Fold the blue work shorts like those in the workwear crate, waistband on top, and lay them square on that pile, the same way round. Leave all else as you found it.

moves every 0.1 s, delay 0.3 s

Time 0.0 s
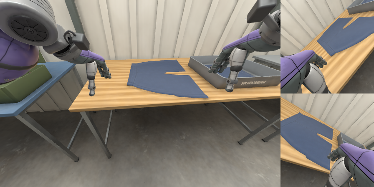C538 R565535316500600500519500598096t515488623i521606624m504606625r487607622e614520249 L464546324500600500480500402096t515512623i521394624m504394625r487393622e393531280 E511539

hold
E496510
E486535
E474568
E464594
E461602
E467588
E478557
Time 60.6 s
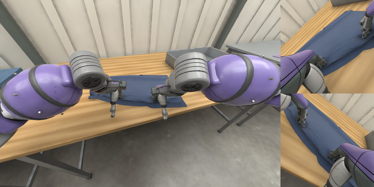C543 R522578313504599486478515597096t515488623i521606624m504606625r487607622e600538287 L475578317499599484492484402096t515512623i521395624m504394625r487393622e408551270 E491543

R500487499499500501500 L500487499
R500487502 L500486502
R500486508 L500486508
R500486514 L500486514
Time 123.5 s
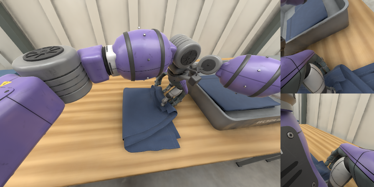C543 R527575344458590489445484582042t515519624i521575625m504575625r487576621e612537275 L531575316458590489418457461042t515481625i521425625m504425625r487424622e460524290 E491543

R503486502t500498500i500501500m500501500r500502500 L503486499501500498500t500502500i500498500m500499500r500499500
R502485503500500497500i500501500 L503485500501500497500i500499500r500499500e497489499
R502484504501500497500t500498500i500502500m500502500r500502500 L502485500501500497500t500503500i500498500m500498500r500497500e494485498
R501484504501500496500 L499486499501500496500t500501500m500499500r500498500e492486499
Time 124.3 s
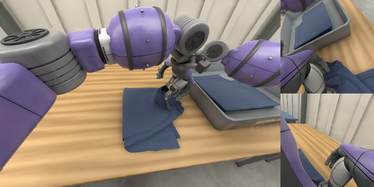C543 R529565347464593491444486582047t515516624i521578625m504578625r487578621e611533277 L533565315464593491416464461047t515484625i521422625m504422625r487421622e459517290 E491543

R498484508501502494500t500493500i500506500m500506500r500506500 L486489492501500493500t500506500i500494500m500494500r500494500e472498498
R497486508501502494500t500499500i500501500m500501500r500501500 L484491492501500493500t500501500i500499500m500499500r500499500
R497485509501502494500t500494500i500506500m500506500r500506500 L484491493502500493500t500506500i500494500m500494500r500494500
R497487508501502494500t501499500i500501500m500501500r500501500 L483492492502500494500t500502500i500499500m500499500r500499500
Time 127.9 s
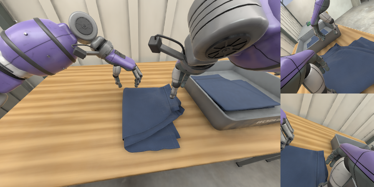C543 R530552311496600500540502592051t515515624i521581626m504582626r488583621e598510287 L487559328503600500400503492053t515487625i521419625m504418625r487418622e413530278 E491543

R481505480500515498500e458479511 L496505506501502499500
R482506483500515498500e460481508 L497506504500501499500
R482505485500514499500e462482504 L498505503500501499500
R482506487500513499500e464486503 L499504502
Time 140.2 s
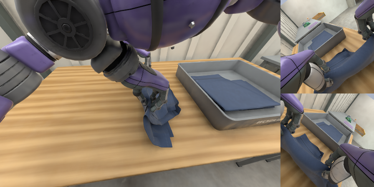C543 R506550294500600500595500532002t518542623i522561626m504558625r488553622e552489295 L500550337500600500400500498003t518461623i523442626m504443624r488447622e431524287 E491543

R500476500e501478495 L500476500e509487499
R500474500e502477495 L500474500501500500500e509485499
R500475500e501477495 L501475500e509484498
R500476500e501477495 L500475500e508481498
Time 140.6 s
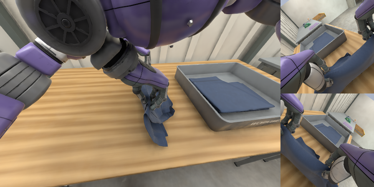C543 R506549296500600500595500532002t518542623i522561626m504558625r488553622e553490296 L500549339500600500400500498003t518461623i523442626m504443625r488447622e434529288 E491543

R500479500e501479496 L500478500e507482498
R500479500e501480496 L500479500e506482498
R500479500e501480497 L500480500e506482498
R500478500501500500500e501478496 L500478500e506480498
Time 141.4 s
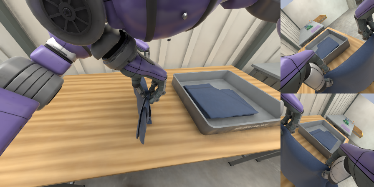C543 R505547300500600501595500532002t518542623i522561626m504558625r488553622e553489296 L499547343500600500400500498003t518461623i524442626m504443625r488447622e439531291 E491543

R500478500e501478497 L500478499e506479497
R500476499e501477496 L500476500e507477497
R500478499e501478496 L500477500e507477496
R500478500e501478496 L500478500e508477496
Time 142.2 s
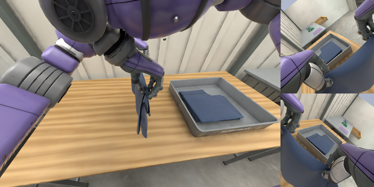C543 R504547305500600501595500532002t518542623i522561626m504558625r488553622e552490298 L499547348500600500400500498003t518461623i524442626m504443625r488447622e444533293 E491543

R500498501 L500500501499500500500e506496497
R500501501 Le504502500
R500499500500500500500
hold
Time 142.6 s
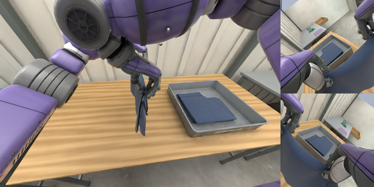C543 R504551308500600500595500532002t518542623i522561626m504558625r488553622e552491300 L498551352500600500400500498003t518461623i524442626m504443625r488447622e446534294 E491543

hold
hold
hold
hold
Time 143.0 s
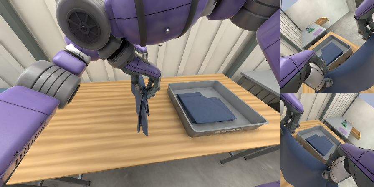C543 R504551308500600500595500532002t518542623i522561626m504558625r488553622e552491300 L498551351500600499400500498003t518461623i524442626m504443625r488447622e448534294 E491543

hold
hold
hold
hold
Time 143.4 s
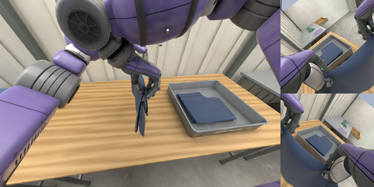C543 R504551308500600500595500532002t518542623i522561626m504558625r488553622e552491300 L498551351500600499400500498003t518461623i524442626m504443625r488447622e447534294 E491543

hold
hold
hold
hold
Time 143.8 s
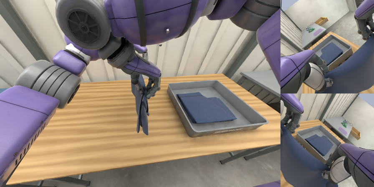C543 R504551308500600500595500532002t518542623i522561626m504558625r488553622e552491300 L498551351500600499400500498003t518461623i524442626m504443625r488447622e447534294 E491543

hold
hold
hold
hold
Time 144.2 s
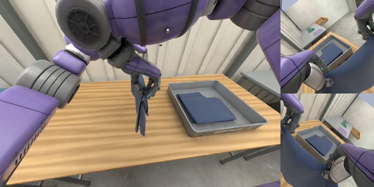C543 R504551308500600500595500532002t518542623i522561626m504558625r488553622e552491300 L498551351500600499400500498003t518461623i524442626m504443625r488447622e447534294 E491543

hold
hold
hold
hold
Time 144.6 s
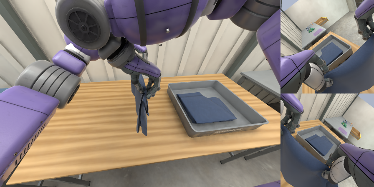C543 R504551308500600500595500532002t518542623i522561626m504558625r488553622e552491300 L498551351500600499400500498003t518461623i524442626m504443625r488447622e447534294 E491543

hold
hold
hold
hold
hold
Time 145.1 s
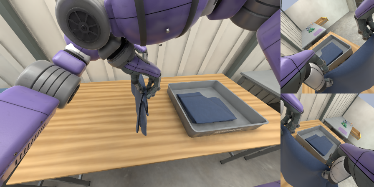C543 R504551308500600500595500532002t518542623i522561626m504558625r488553622e552491300 L498551351500600499400500498003t518461623i524442626m504443625r488447622e447534294 E491543

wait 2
R502499501500498500500 L498498500500497500500
R503499501500495500500e504493496 L495497500500495500500e491500499
R504498502500493500500e506490494 L493496501500493500500e487499498
R504497503500492500500e506489493 L493496501500493500500e487499498
R504497505500492500500e508491494 L492497501500492500500
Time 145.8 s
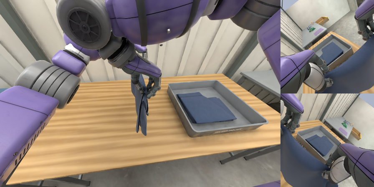C543 R504551309500600500594500534002t518542623i522561626m504558625r488553622e552491300 L497551351500600499400500495003t518461623i524442626m504443625r488447622e447534294 E491543

R504496506500492500500e507491494 L491497502500491500500
R503496506500491500500e507489492 L490496503500491500500
R503496507500490500500e507487490 L489496503500490500500
R503496509500489500500e507488490 L488496503500490500500t502471486m501509496
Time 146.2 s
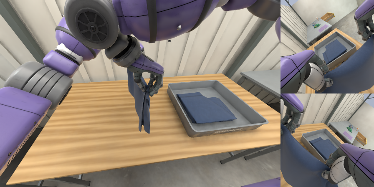C543 R506550310500600500590500544002t519543623i522561626m504558625r488553622e555488298 L494550352500600499401500485003t518461623i524442626m504443625r488447622e442535294 E491543

R503495510500489500500e509492493 L488495504500489500500
R503496511500489500500 L487496504500489500500
R502496513500488500500 L486496505500488500500
R501496515500488500500 L485496505500488500500
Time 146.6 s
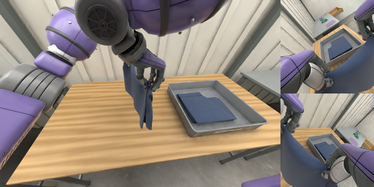C543 R507548314500600500582500557002t519543623i522561626m504557625r488553622e557483294 L490548353500600499404500471003t518461623i524442626m504443625r488447622e437535293 E491543

R501495516500487500500 L485495505500487500500
R501495517501487500500 L484495506500487500500
R500495518501486500500 L484495506500486500500
R499495520500486500500 L483495507500486500500
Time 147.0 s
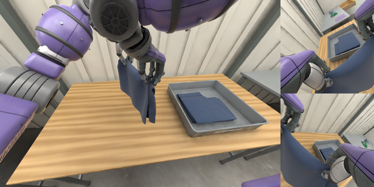C543 R508547319500600499571500570002t519543623i522561626m504557625r488553622e562483293 L484547355500600499411500455003t517461623i524442626m504443625r488447622e433536291 E491543

R498495521500486500500 L483495507500486500500
R497495522500486500500 L483495507500487500500
R496495523501486500500 L483494507500486500500
R496495524501487501500 L483494507501486501500
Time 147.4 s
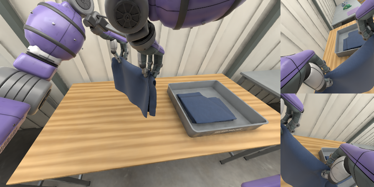C543 R507545327501600500556500583001t520543623i522561626m504557625r488553622e566485294 L477545358500600499422500438003t517461623i524442626m504443625r488447622e429536290 E491543

R496495525500486501500 L482494507501486501500
R495495525500486500500 L483495507500486500500
R494495525501486500500 L483495508500486500500
R493495526501486500500 L484495508500486500500
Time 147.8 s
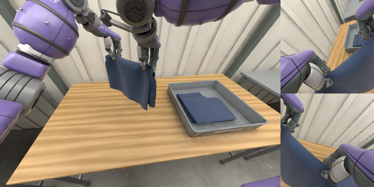C543 R506543337500600500539500592001t520543623i522561626m504557625r488553622e569488295 L470543361500600500436500423003t516461623i524443626m504443625r488447622e426535289 E491543

R492495527500486500500 L484495508500486500500
R492495526500487500500r500499500 L485496508500487500500
R491495527500487500500 L485495508500487500500
R491495526501487501500 L486495508500488500500
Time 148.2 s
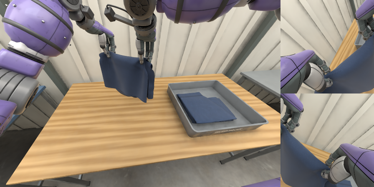C543 R503541348501600500519500598001t520543623i522561626m504557625r488553622e570491297 L463541364500600499452500412003t516461623i524443626m504443625r488447622e423533288 E491543

R490496525501488501500 L486495508500488500500
R491496525501489500500 L487496508500488500500
R490496524500489500500 L488496507501489500500
R490496524500489500500 L489496507501489501500
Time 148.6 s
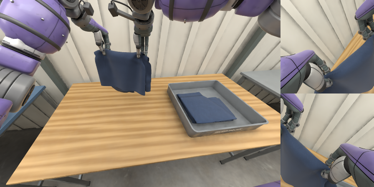C543 R499539359500600500500500600001t521543623i522561626m504557625r488552622e567494299 L457539367501600499469499405003t516461623i524443625m504443625r488447622e423531288 E491543

R490497523500490500500 L489496507500490501500
R491497521501490500500 L491496507500491500500
R491496519501491500500 L491497507500491500500
R492497519501492500500 L492496506500491500500
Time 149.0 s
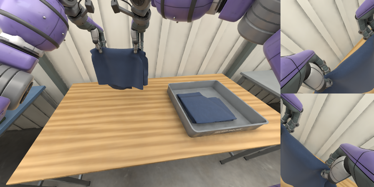C543 R495538369501600500485501599001t521543623i522561626m504556625r488552622e562497302 L452538371500600500485500401003t516461623i524443625m504443625r488447622e423529288 E491543

R491497518500492500500 L492496506500492500500
R492498516500493501500 L493497506500493500500
R493497514500494501500 L494498505501494501500
R496498508 L497498503
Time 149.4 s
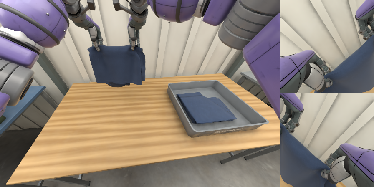C543 R491537377501600500472500596001t521543623i522561626m504556625r488552622e555501304 L448536373501600499498499400003t516461623i524443625m504443625r488447622e425526289 E491543

L499499501500499500500
R500499500501500500500
hold
hold
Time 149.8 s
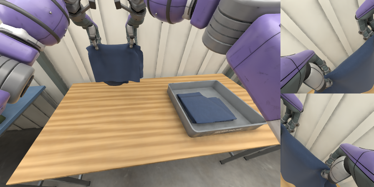C543 R489536382500600499466500594001t521543623i522561626m504556625r488552622e548503305 L446536375500600500504500400003t516461623i524443625m504443625r488447622e426525289 E491543

hold
hold
hold
hold
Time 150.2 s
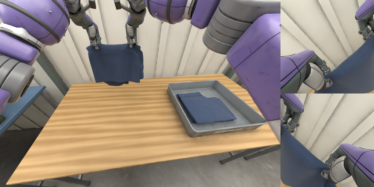C543 R489536382500600500466500594001t521543623i522561626m504556625r488552622e548503305 L446536375501600500504500400003t516461623i524443625m504443625r488447622e426524289 E491543

hold
hold
hold
hold
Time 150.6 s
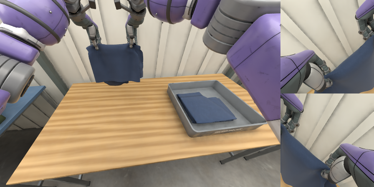C543 R489536382500600500466500594001t521543623i522561626m504556625r488552622e548503305 L446536375501600500504500400003t516461623i524443625m504443625r488447622e426525289 E491543

hold
hold
hold
B500498500
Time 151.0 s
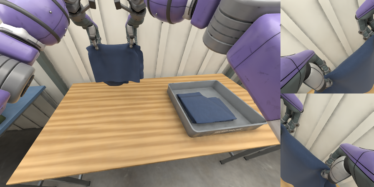C543 R489536382500600500466500594001t521543623i522561626m504556625r488552622e548503305 L446536375501600500504500400003t516461623i524443625m504443625r488447622e426525289 E491543

B499496500
B499493500
B499490499
B499488499
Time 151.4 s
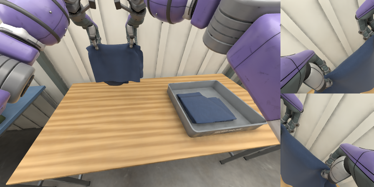C543 R489536382500600500466500594001t521543623i522561626m504556625r488552622e548503305 L446536375501600500504500400003t516461623i524443625m504443625r488447622e426525289 E491543

B499485499
B499482500
B499480499
B498478499
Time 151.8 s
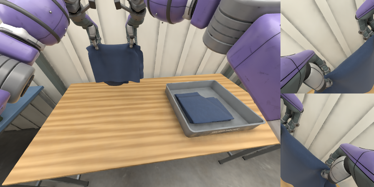C543 R489536382500600500466500594001t521543623i522561626m504556625r488552622e547503305 L446536375501600500504500400003t516461623i524443625m504443625r488447622e426525289 E491543

B498476499
B498474499
L500499499 B498472499
B497469499
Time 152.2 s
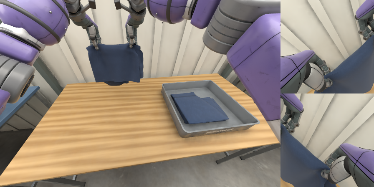C543 R489536382500600500466500594001t521543623i522561626m504556625r488552622e547503305 L446536375501600500504500400003t516461623i524443625m504443625r488447622e425525289 E491543

B497468499
B497466498
B497465498
B497463498
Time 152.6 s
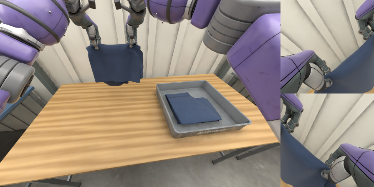C543 R489536382500600500466500594001t521543623i522561626m504556625r488552622e546503305 L446536375501600500504500400003t516461623i524443625m504443625r488447622e425525289 E491543

B497462498
B497461498
B497460499
B497458499
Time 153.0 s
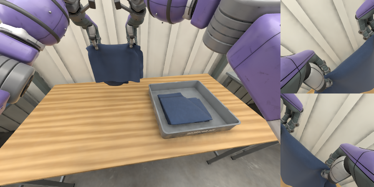C543 R489536382500600500466500594001t521543623i522561626m504556625r488552622e546503305 L446536375501600500504500400003t516461623i524443625m504443625r488447622e424525289 E491543

B497458498
B497459498
B496458498
B496458498
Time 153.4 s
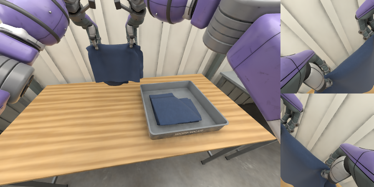C543 R489536382500600500466500594001t521543623i522561626m504556625r488552622e546503305 L446536375501600500504500400003t516461623i524443625m504443625r488447622e424525289 E491543

B496457498
B497458498
B497458498
B497459498
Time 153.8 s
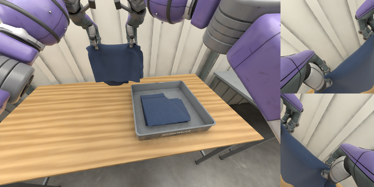C543 R489536382500600500466500594001t521543623i522561626m504556625r488552622e546503305 L446536375501600500504500400003t516461623i524443625m504443625r488447622e424525289 E491543

B497460499
B497461499
B497462498
B497463498
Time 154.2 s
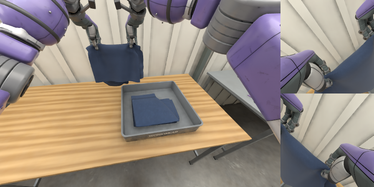C543 R489536382500600500466500594001t521543623i522561626m504556625r488552622e546503305 L446536375501600500504500400003t516461623i524443625m504443625r488447622e424525289 E491543

B497464498
B497466499
B497467499
B498470499
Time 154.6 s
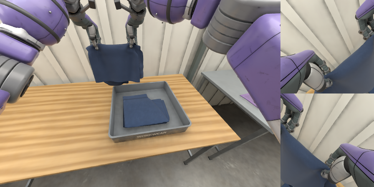C543 R489536382500600500466500594001t521543623i522561626m504556625r488552622e546503305 L446536375501600500504500400003t516461623i524443625m504443625r488447622e424525289 E491543

B498471498
B498474499
B498476499
B498478499
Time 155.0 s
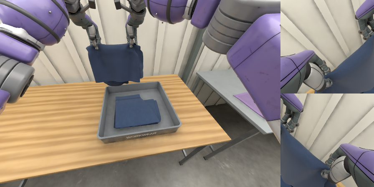C543 R489536382500600500466500594001t521543623i522561626m504556625r488552622e546503305 L446536375501600500504500400003t516461623i524443625m504443625r488447622e425525289 E491543

B498480499
B499482499
B499485499
B499488499
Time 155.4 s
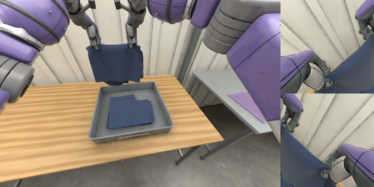C543 R489536382500600500466500594001t521543623i522561626m504556625r488552622e547503305 L446536375501600500504500400003t516461623i524443625m504443625r488447622e425525289 E491543

L499500500 B499490500
B499493500
B500496500
hold
